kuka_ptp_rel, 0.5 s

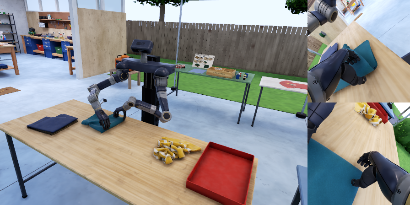R joints 31 66 -80 76 87 -71 -48, 507 -59 847, 0 -9 -100, 6 99 -9, 59, tips 15 10 124, 21 83 125, 4 84 125, -13 84 122, -27 86 109. L joints 38 35 -83 111 62 -73 -33, 315 -48 848, -1 -13 -99, 5 99 -13, 58, tips 15 -10 124, 21 -84 126, 4 -84 125, -12 -84 122, -28 -86 109. Torso joints 545. Base. Camera 1528 967 1627, -81 -46 -37, -51 86 4

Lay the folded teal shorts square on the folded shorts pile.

R: PTP_REL {A1 -0.35, A2 -2.06, A3 -0.66, A4 -2.03, A5 -0.75, A6 1.06, A7 -2.29}
R: GRIP(58.6)
L: PTP_REL {A1 2.24, A2 -2.29, A3 -2.72, A4 -2.12, A5 -1.33, A6 1.80, A7 -3.24}
L: GRIP(58.6)
